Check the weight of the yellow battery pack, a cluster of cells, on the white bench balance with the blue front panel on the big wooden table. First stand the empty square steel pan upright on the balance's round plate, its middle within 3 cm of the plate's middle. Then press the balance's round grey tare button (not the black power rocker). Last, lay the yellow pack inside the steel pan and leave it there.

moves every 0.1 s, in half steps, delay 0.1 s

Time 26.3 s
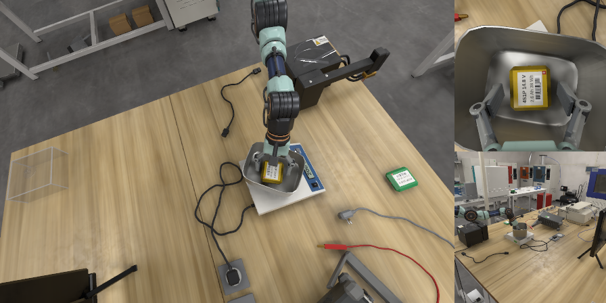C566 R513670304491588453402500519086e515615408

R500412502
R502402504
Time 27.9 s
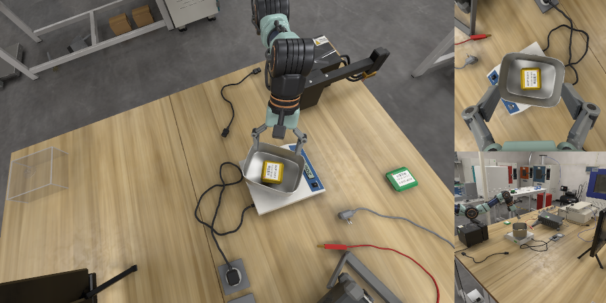C566 R513635307491588454402500519096e516611406

hold
hold
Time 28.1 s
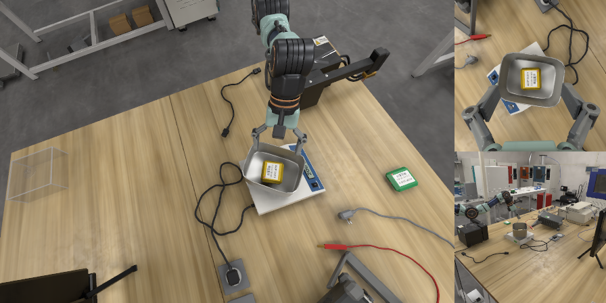C566 R513635307491588454402500519096e516611406

done
